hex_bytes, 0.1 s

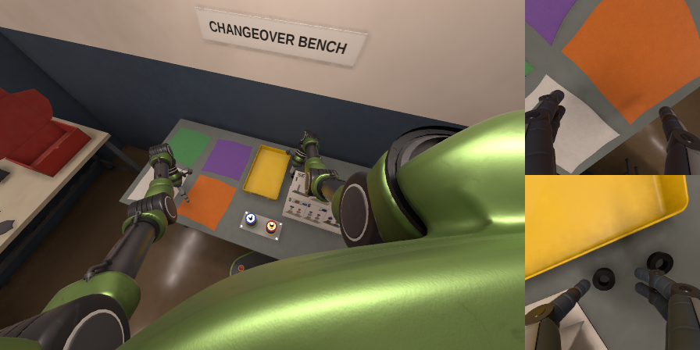R 199 927 528, 0 100 3, 59 -3 81, 61, tips 0 -40 145, 12 38 146, -12 39 146. L -415 858 376, 0 100 0, 37 0 -93, 126, tips 0 75 145, 12 -74 147, -12 -74 147. Base. Head -22 62. Camera 981, 0 88 47, 100 0 0

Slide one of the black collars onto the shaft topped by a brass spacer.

7F27E08278187EE80E83A800800800800800800800800800800800800800800800000800800800800800800800800800800800800800800
